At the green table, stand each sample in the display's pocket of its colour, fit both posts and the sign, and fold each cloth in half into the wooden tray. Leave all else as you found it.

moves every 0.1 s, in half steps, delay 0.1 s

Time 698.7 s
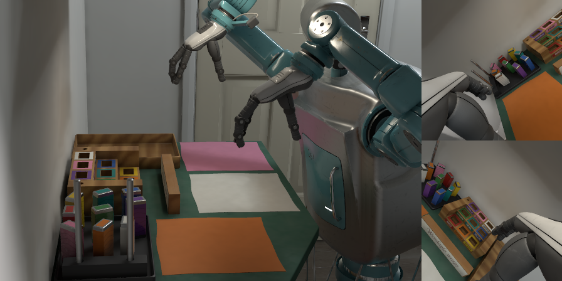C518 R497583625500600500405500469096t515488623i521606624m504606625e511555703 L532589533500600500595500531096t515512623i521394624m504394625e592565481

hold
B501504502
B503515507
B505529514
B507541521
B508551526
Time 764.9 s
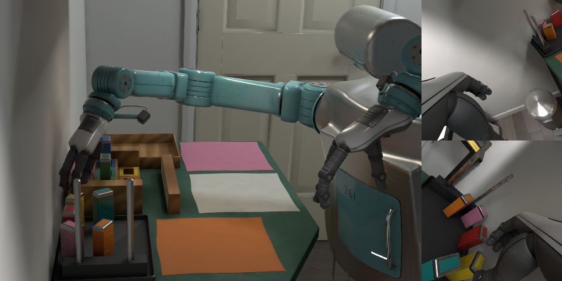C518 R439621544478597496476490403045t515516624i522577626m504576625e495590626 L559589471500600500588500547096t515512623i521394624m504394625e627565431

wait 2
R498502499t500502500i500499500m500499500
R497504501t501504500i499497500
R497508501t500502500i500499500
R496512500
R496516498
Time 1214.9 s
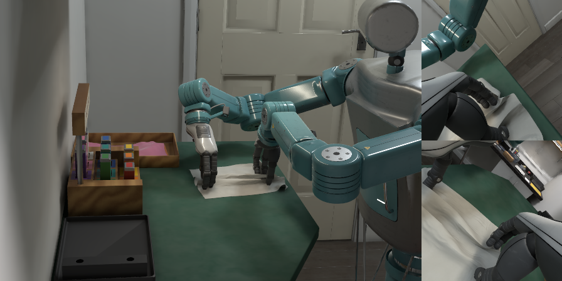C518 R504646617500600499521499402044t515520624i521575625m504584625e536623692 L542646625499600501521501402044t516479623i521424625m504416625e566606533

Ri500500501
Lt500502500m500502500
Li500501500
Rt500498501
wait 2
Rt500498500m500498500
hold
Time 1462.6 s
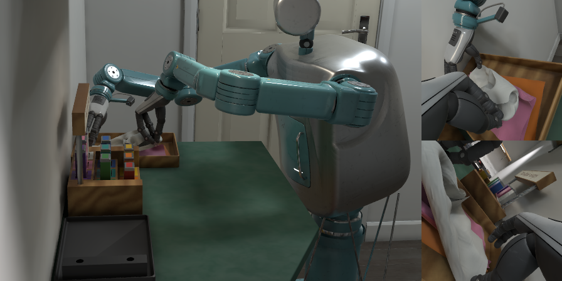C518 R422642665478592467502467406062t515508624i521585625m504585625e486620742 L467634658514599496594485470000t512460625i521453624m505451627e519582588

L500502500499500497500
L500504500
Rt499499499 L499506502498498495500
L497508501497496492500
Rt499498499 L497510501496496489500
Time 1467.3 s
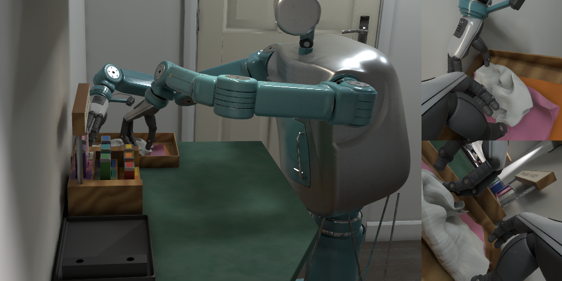C518 R422642665478592467503467406062t515508624i521585625m504585625e486620742 L459638656508600498597492476023t515472624i521434626m504434625e518585589

L506474492502500510500
L506480492502500510500
L502486494
Rt500499501 L502492496501500503500
Le501494498
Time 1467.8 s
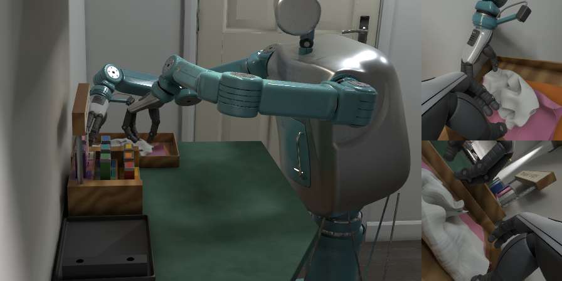C518 R422642665478592467503467406062t515508624i521585625m504585625e486620742 L460632654501600500597500476023t515472624i521434626m504434625e520582585

Re498496504
hold
hold
L499500502500502500500t500503500i500497500m500497500
Rt501499499 L499500502501504503500t500509500i500491500m500491500
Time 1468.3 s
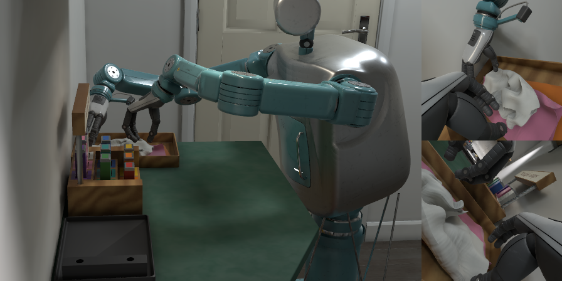C518 R422642665478592467503467406062t515508625i521585625m504585625e486619742 L460632654500600500597500476023t515472624i521434626m504434625e520581584

L499500502503508503500t500514500i500486500m500486500
L497500501505512504500t500517500i500483500m500483500
L499500502506516507500t500514500i500486500m500486500
L498502504506520507500m500492500
L498502504506524507500
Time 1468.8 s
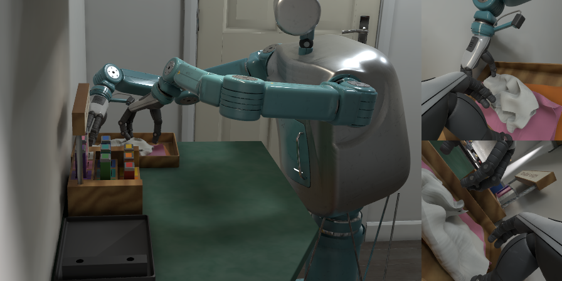C518 R422642665478592467503467406062t515508624i521585625m504585625e486620742 L459632655496600504594505466062t515491624i521414626m504414625e521583581

L498500506508524508500
L498500506509526510500
L498500506510528511500
Rt500500501 L497500503510530511500e509516480
L498502506509532510500
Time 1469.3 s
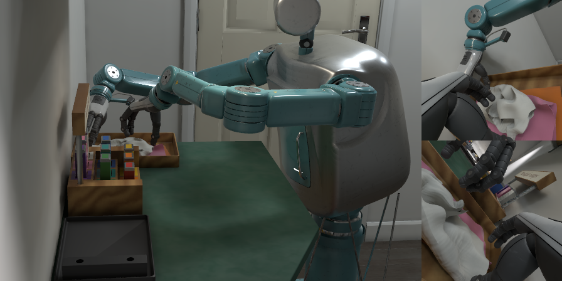C518 R422642665478592467503467406062t515508624i521585625m504585625e486620742 L459632657489599513582516445066t515494624i521413626m504413625e523588576

L496502505509532510500
L498502506511530509500
Rt500499500 L496500505510530511500
L496502505509530510500
L496500505509528510500
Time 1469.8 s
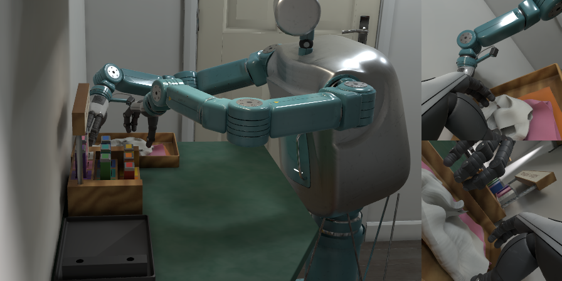C518 R422642665478592467503467406062t515508625i521585625m504585625e486620743 L458632658485596525561529426066t515494624i521413626m504413625e525594573

L496500505509526510500
L497502503507524509500
Rt500499499 L497502503506520507500
L498502504506518507500
L498502504505514504500
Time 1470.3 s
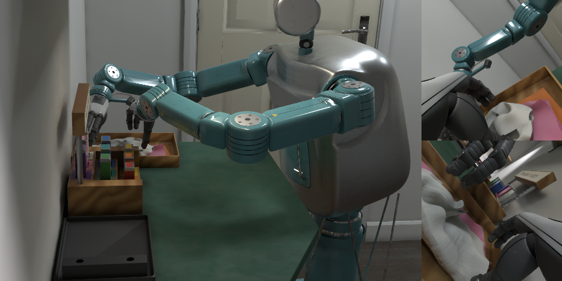C518 R422642665478592467503467406062t515508624i521585625m504585625e486620743 L457632660484592535541538417066t515494624i521413626m504413625e525603574

L499500502503510503500
L499500502501506503500
hold
hold
hold
Rt500499501 L502506501
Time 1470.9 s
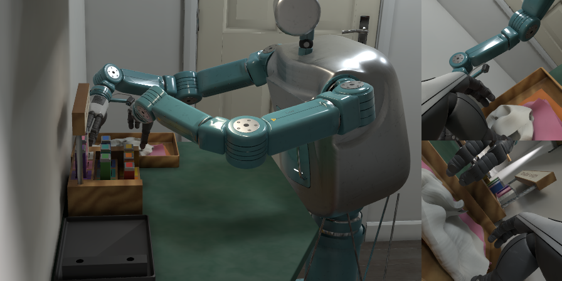C518 R422642665478592467503467406062t515508624i521585625m504585625e486620742 L457632660484591538535541415066t515494624i521413626m504413625e525607576

L503514503
L503518508
L501518509
L499518508e499504506
L498516506e498502506
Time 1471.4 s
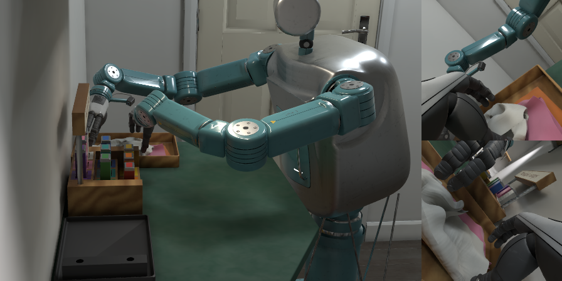C518 R422642665478592467503467406062t515508625i521585625m504585625e486620742 L457636662484591537535541415066t515494624i521413626m504413625e525609576

Rt500499500 L498512506e497504507
L496512505e497506507
L496510505e497504507
Rt500500499 L498508504
L499504502
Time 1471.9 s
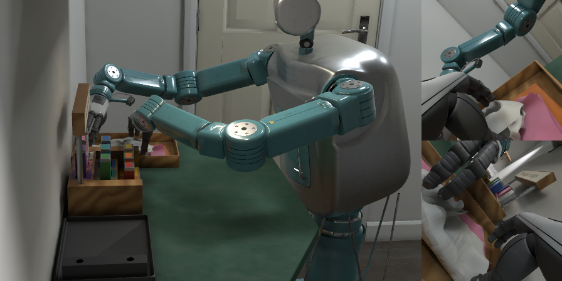C518 R422642665478592467503467406062t515508625i521585625m504585625e486619742 L456639663485591538535541415066t515494624i521413626m504413625e524610578

hold
hold
Rt501499500
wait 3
L504500500
Rt500500501 L509502499
L512502498
L513500499
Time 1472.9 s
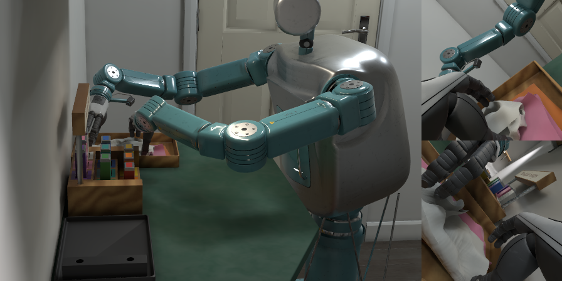C518 R422642665478592467503467406062t515508624i521585625m504585625e486619742 L457640663484591537535541415066t515494624i521413626m504413625e525610578

L517500501
L518500499
L518500499
L515500500
L513500499
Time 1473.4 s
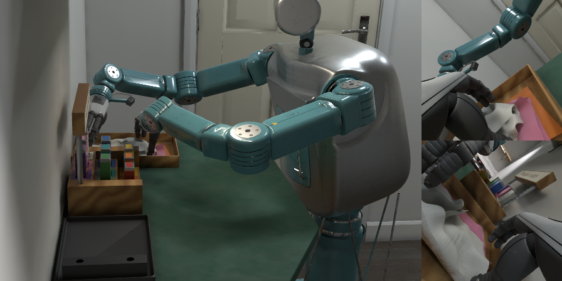C518 R422642665478592467503467406062t515508625i521585625m504585625e486619742 L461640663484591537535541416066t515494624i521413626m504413625e526610574

L510500498
Rt501499499
L502500501
hold
hold
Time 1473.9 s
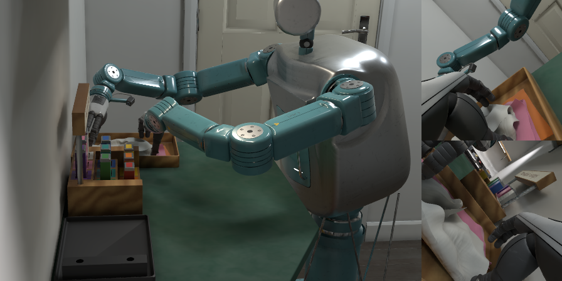C518 R422642665478592467503467406062t515508624i521585625m504585625e486619742 L464640663484591537535541415066t515494624i521413626m504413625e527609573

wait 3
L502500501
Rt500500501 L506500501
L508500501
L510500502
L513502501
Rt501500500 L514502502
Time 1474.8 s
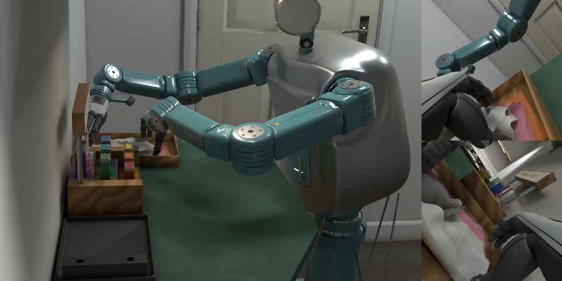C518 R422642665478592467503467406062t515508625i521585625m504585625e486619742 L465640663484591538535541416066t515494624i521413626m504413625e528609572

L516500503
L516500503
L514500502e503492493
L514500504e503492493
L512500503e502496494
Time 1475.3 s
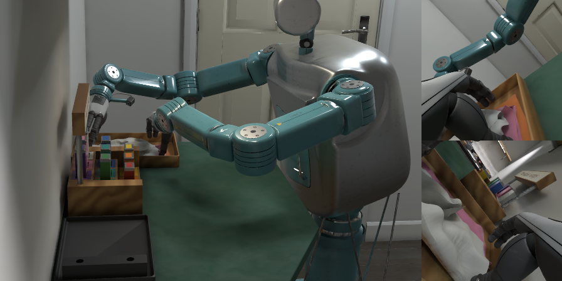C518 R422642665478592467503467406062t515508625i521585625m504585625e486619742 L469640664484591537535541415066t515494624i521413626m504413625e529608570

L510500502e502498494
L508500501e502498496
L506500501e501498498
Le501500498
Rt500499499
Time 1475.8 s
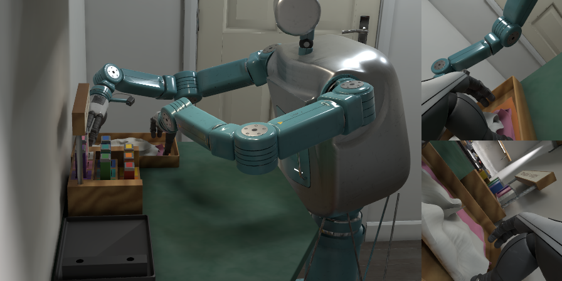C518 R422642665478592467503467406062t515508625i521585625m504585625e486619742 L472640664484591537535541416066t515494624i521413626m504413625e530607569

hold
hold
L500498500t500496500i500502500m500503500
L500496500t500490500i500507500m500508500
Rt501499501 L500492500t500487500i500511500m500512500
L500490500t500488500i500511500m500512500
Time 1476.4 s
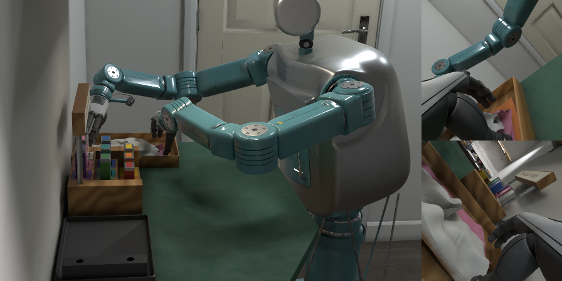C518 R422642665478592467503467406062t515508624i521585625m504585625e486620742 L472639664484591537535541415056t515488624i521417626m504418625e530607568

Rt501500501 L494484498500502500500t500490500i500512500m500512500
L489482495498502499500t500492500i500506500m500505500
L487486494494502498500t500498500i500506500m500505500
L488492493489504495500t500497500i500504500
L490496493487504494500i500504499
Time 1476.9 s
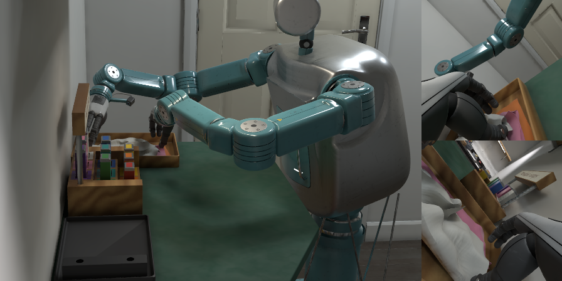C518 R422642665478592467503467406062t515508625i521585625m504585625e486620742 L470636663486593535534538414030t515476624i521430626m504431625e529605569

L492498494486504496500t501489498i500508498m500504499
L493500497486504496500t500498500i500502500m500501500
L491502496487504494500t500501500i500498501
Rt500499499 L492502494487504494500m500498500
L493500495486506496500i500498500m500499500
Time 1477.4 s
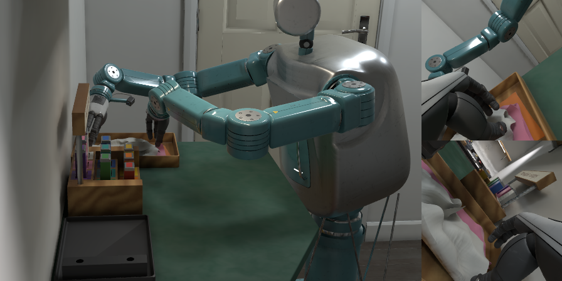C518 R422642665478592467503467406062t515508625i521585625m504585625e486620742 L468636661492597524532525409024t515472624i521434625m504434625e525601573

L493502497486506496500
L493502497486504496500
L493502497487504494500
L493502495489504495500e490480518
Rt501500501 L496500498492502499500
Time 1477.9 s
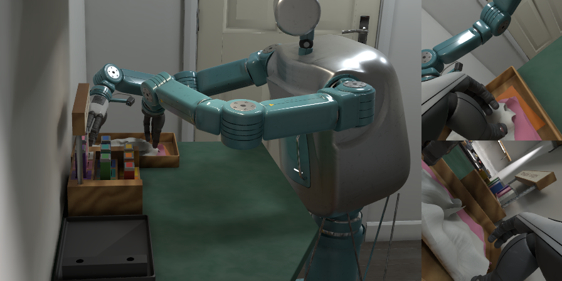C518 R422642665478592467503467406062t515508624i521585625m504585625e486620742 L466636660497599513528513405026t515474624i521433625m504433625e522597579

hold
hold
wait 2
Rt500499500 L498502499500502500500t500498500i500501500m500501500
L498504499t501490498i500506499m500503499
L500506500498504499500t500497500i500502500m500501500
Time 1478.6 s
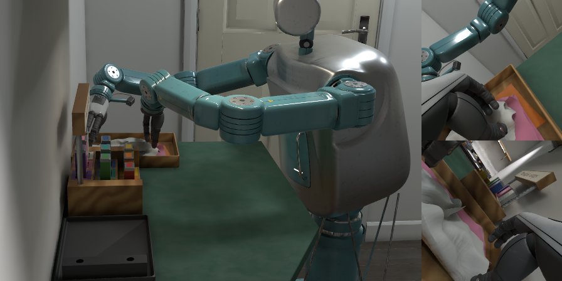C518 R422642665478592467503467406062t515508625i521585625m504585625e486620742 L466636660497599510527510404025t515473624i521433625m504433625e521595580

L500508500496508498500t501490497i500507498m500504499
L499510502496510498500t499504501i500498500m500500501
L499510502496512498500
L500512500496512500500
L498512499494512499500i500499501
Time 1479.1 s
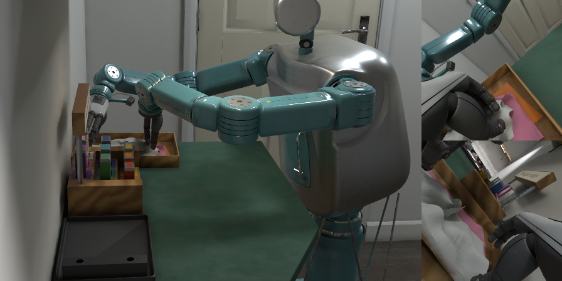C518 R422642665478592467503467406062t515508625i521585625m504585625e486620742 L466638660499600508520508402018t515469624i521436625m504435625e520596583

L497512501494512499500
L499514502494512499500
Rt500499499 L502514501494512499500
L499512502496512500500
L499510502496510498500
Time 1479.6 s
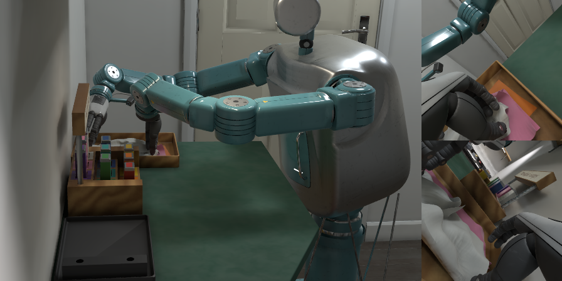C518 R422642665478592467503467406062t515508624i521585625m504585625e486620742 L466642659499600502509502400022t515472624i521435625m504435626e518598587

L499510502496508498500
L500508500496506498500
L500506500497504501500
Rt501500501
hold
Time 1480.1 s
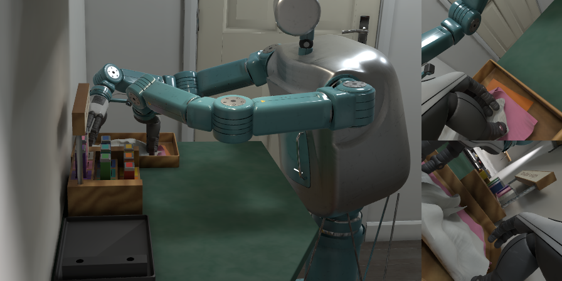C518 R422642665478592467503467406063t515508624i521585625m504585625e486620742 L466644660500600499502499400021t515472624i521435625m504435626e517598590

hold
Li500499500
Lt500495500i500505500m500506500
hold
L500500500i500506500m500506500
Lt500496500i500506500m500506500
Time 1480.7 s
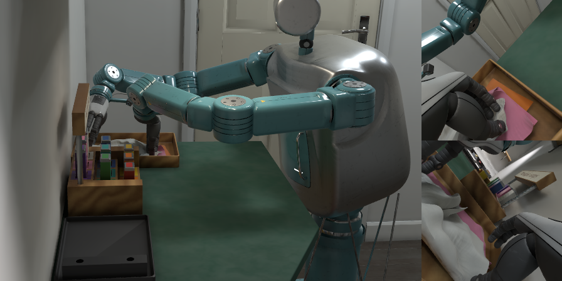C518 R422642665478592467503467406062t515508625i521585625m504585625e486620742 L466644660500600499502499400013t515468624i521439626m504440626e517598590

Lt500496500i500506500m500506500
Lt500496500i500506499m500506499
Lt500496500i500507499m500506499
Lt500495500m500506500
Lt500495500i500505500m500505500
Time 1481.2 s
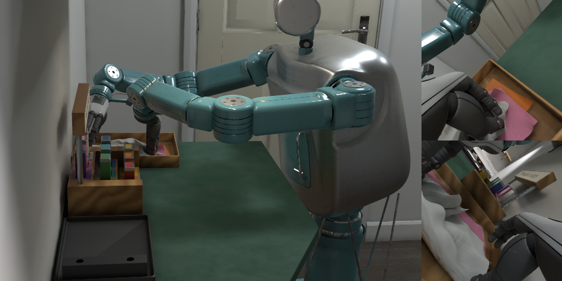C518 R422642665478592467503467406062t515508625i521585625m504585625e486620742 L466644660500600499502499400001t515463625i521447626m504448625e517598590

Lt500494500i500506499m500504500
Lt500492499
Li499504499m500501500
Lt501486495i498510496m500504498
Lt502476490i497516493m501507496
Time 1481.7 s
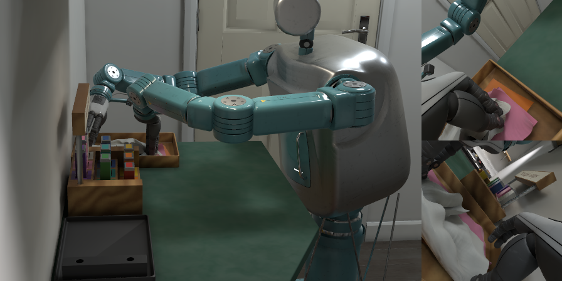C518 R422642665478592467503467406062t515508625i521585625m504585625e486620742 L466644660500600499502499400000t515462626i522448626m504452626e517598590

Rt500499499 Lt504469486i497521491m501509495
hold
hold
hold
hold
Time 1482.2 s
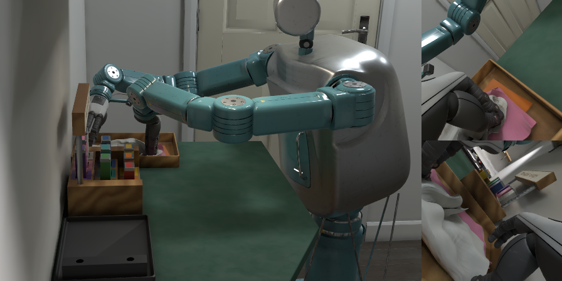C518 R422642665478592467503467406062t515508624i521585625m504585625e486620742 L466644660500600499502499400000t513456624i522455624m503457623e517598590

Rt500500501
hold
hold
hold
Rt501500500
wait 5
L501498498503500499500
L501494498504498500500
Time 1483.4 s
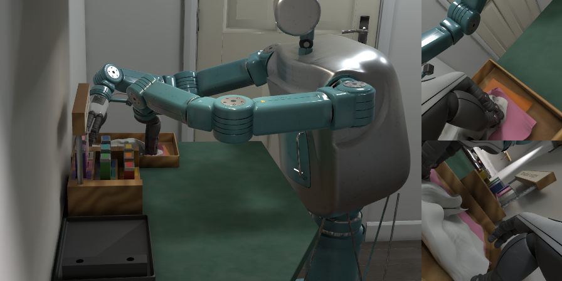C518 R422642665478592467503467406062t515508624i521585625m504585625e486620742 L466644660500600499502499400000t513455623i522455624m503456624e517598590

Rt500499500 L501492498506496501500
L503490499509496499500
L502488496511494500500
L502488496511494500500
L502488496511494500500
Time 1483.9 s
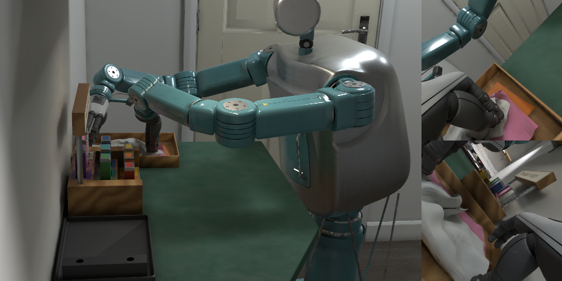C518 R422642665478592467503467406062t515508624i521585625m504585625e486620742 L466641659500600507506507400000t513455623i522455624m503456624e519599587

L501490498511496500500
L501492498506498501500t502502501i499495501m501494501
hold
L500498500502500501500t502502501
Lt503489496i499508497m501501500
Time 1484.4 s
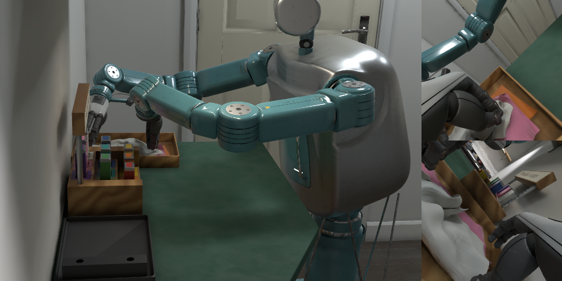C518 R422642665478592467503467406062t515508624i521585625m504585625e486620742 L467639659499599513509513401000t514456624i521449625m504452624e520601583

Lt502492497i499507498m500501500
Lt501499499i500502499m499498501
Lt501501499i500501499m499497501
hold
Lt501499499i500502499
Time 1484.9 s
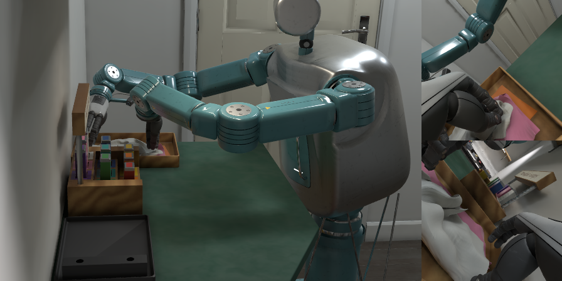C518 R422642665478592467503467406062t515508624i521585625m504585625e486620742 L467639659499599513508513401000t514456623i522448625m504452624e520601583

Lt501500500i500501500m499497501
L500498500t500509501i501492502m499489503
R500502500502500501500 Lt500527502i501476503m499473504
R501502498504498500500 L500496500500498500500t500535501i501466501m499465501
R501502498506498501500 L499496502502498501500t500530499i499476499m501474498
R499502497508498501500 L497492501504496502500t501517499i498484498m501485498
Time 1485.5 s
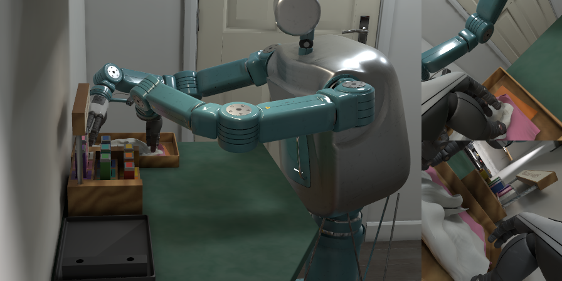C518 R422642665478593469503469405062t515508624i521585625m504585625e486619742 L467639659499599513509513401036t514478625i523428628m502427628e520601583

R499504497508498501500 L497490503506494501500
R502504496511498500500 L495490502506494501500i499496499m501498500
R502504496513498501500 L494490504508494501500
R502504496513498501500 L492490503510492502500m501500499e504498491
R501504498513498501500 L492490503510490502500t500499500i500501499
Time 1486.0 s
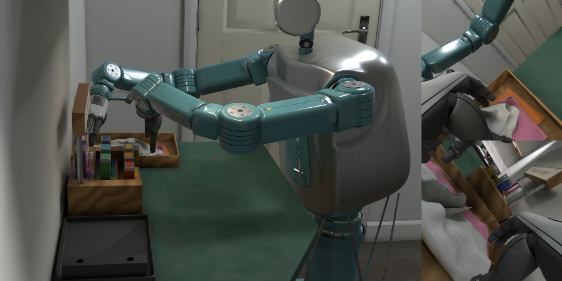C518 R422643665478595477505478403062t515508624i521585625m504585625e484617740 L466636660497598518513519403068t515495624i521412626m504412626e521601582

R501504498510498502500t501499499 L493490506510490502500
R501504498510498502500 L492492508512490503500
R502504496510496502500t501500500 L491492505512490503500
R502504496510498502500t500500501 L491492505512490503500
R501502498508498501500 L493494506510490502500
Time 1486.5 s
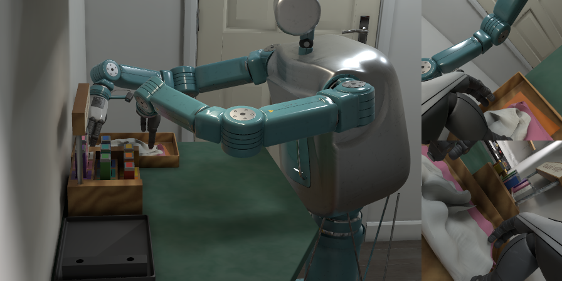C518 R422644665477596486508488401063t515508624i521585625m504585625e483614737 L463633662493596528522529407066t515494624i521413625m504412625e523602579

R501502498508498501500 L491496505510490502500
Rt500501500 L491498505510490502500
L494500504510492502500
R500500500502500501500 L496502505507494503500
Rt499500500 L497502503506494502500
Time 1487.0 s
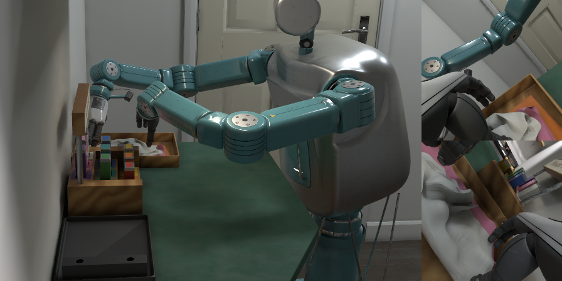C518 R422644665476597492509493401062t516508625i521585625m504585625e483613736 L461632663488593536529538412066t515494624i521413625m504412625e524605577

L497504503
L497506501502498501500
hold
hold
hold
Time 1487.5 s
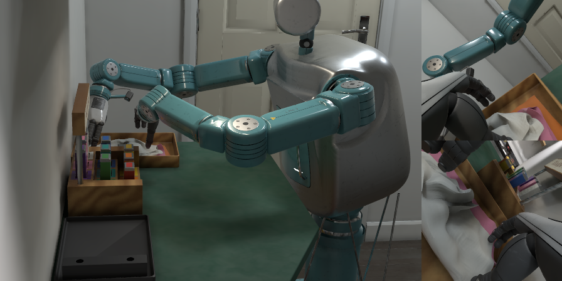C518 R422644665476597492509494401062t515508625i521585625m504585625e482613736 L460633664486591538531540414066t515494624i521413625m504412625e525606576

R500502500 L500506500
L502510501
R500502500503500499500 L502516501
L501520503
R499502497 L501520503
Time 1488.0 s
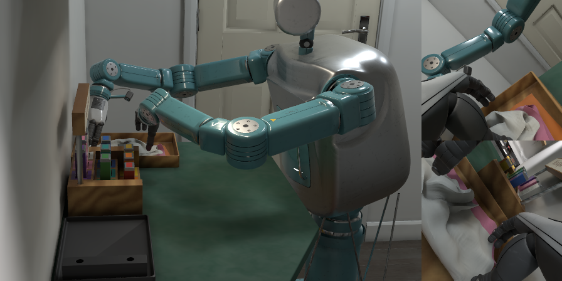C518 R422644665476597493509495401062t515508625i521585625m504585625e482612735 L461636664486591538531540414066t515494624i521413625m504412625e525607576

R498504499502502501500 L501516503
Ri499500500 L499514502
L499512502
L499508502
R500502500 L500504500
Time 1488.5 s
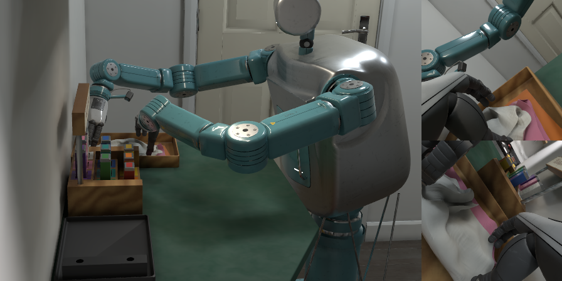C518 R422644664476597494508496400062t515508625i521585625m504585625e482612735 L461640665486591538531540414066t515494624i521413625m504412625e525610577

hold
L500502500
Ri501500500
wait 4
R500504500
L502500501
L504500500
Rt501500500 L507500499t500500501
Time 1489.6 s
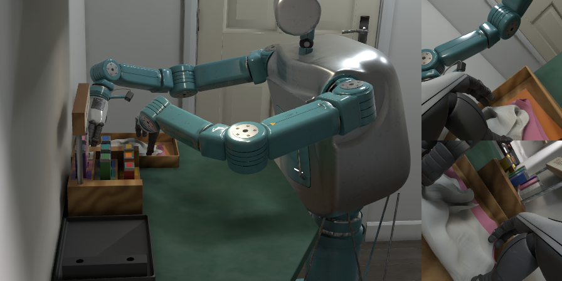C518 R422644664476597494508496400062t515508625i521585625m504585625e482612735 L461640665486591538531540414066t515494624i521413625m504412625e525610577

L509500499
L513500501e505494489
L515502500t501500500e506492487
L515502500
L516500503
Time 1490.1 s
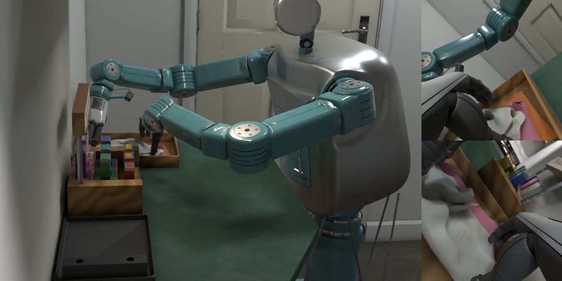C518 R422644664476597494508496400062t515508625i521585625m504585625e482612735 L464640665486591538531540414066t515493625i521413625m504412625e526609575

L514500502
Rt501500499 L511502500
Ri501501500 L509502499
L506502501
hold
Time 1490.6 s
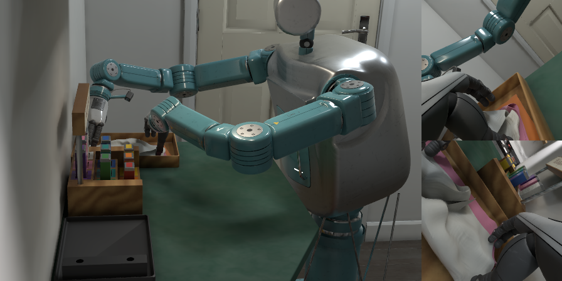C518 R422644664476597494508496400062t515508624i521585625m504585625e482612735 L467640665486591538531540414065t515493625i521413625m504412625e527609573

Lt501501499
Rt499500500 L500500500t501502499
hold
Rt500500501i500500501 Lt500502500
Rt500500501
hold
L498498499
L500494500
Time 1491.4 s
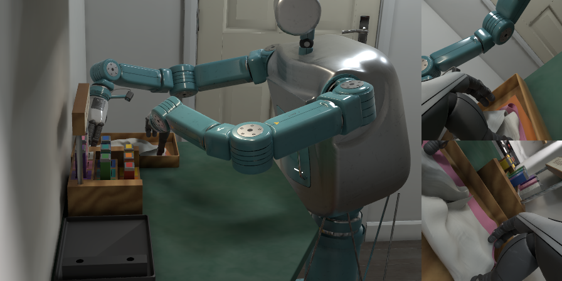C518 R422644664476597494508496400062t515508625i521585626m504585625e482612735 L468640665486591538531540414067t515495624i521413625m504412625e527609572

Rt500501500i500503499 L499488502
Rt500505500i500500499m500498500 L501486503t500499500
Rt500510500i500496500m500496500 L501484509
Rt500510499i500495500 L503484514
Rt501506499m500496500 L504488521
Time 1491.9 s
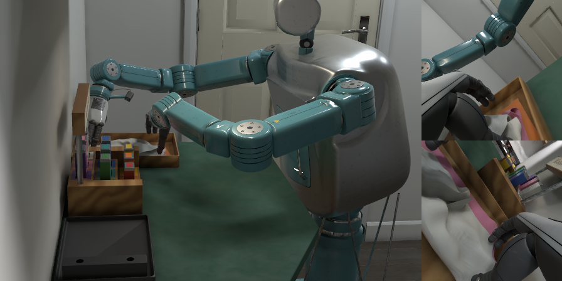C518 R422644664476597494508496400058t515512625i521585625m504584625e482612735 L468637666486591538531540414067t515495624i521413625m504412625e527607573

Ri500496500m500497500 L505496524
Rm500497500 L505504519
L503510514
Rt500499501 L501516509
Rm500499500 L499518506
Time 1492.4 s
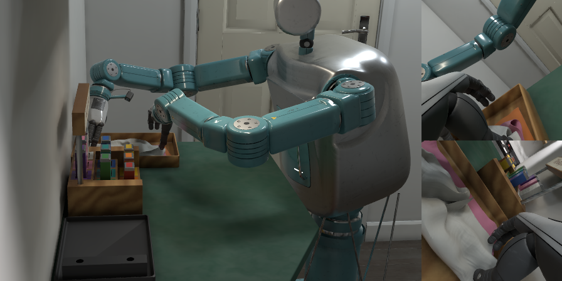C518 R422644664476597494508496400048t516518624i521583625m504579625e482612735 L469636671486591538531540414067t515494624i521413625m504412625e525606575

L499516502
L500512500
L499506497
L500502496e502496496
L502502494e502494494
